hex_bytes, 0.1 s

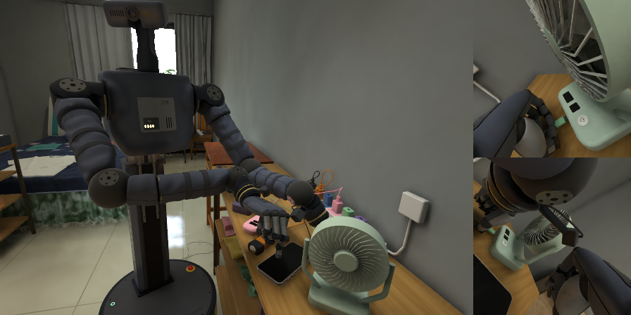R 102 349 449, 7 79 -61, 68 -49 -54, 0, tips 21 44 80, 17 48 124, 7 44 74, -10 40 66, -21 35 61. L 279 439 490, 7 98 -19, -87 16 47, 0, tips 18 -38 107, 19 -52 108, 7 -45 63, -10 -43 56, -22 -42 51. Base. Camera 442, 1 28 96, 100 -3 0

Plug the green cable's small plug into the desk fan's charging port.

7B68C171A83E8B1788FFF800800800800800800800800800800800800800800800800800800800800800FFF800800800800800800800800800800800800800800800800800800
